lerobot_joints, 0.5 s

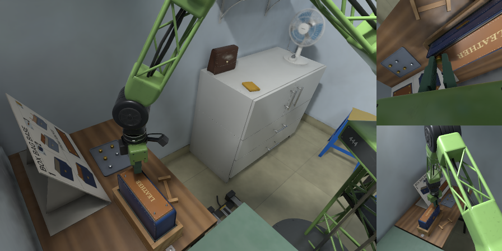R joints 4 54 102 0 25 -19, 874 -52 147, 0 0 -100, -27 96 0, 14. Torso joints 816. Base. Camera 810 444 730, -13 -77 -62, -99 8 9
{"j1.pos": 3.6, "j2.pos": 53.6, "j3.pos": 101.7, "j4.pos": -0.1, "j5.pos": 24.8, "j6.pos": -19.2, "grip.pos": 13, "t1.pos": 815.6, "forward.pos": 0.0, "left.pos": 0.0, "turn_left.pos": 0.0}

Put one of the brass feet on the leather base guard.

{"j1.pos": 3.6, "j2.pos": 53.7, "j3.pos": 101.6, "j4.pos": 0.1, "j5.pos": 24.8, "j6.pos": 27.3, "grip.pos": 0, "t1.pos": 815.5, "forward.pos": 0.1, "left.pos": 0.1, "turn_left.pos": 0.0}
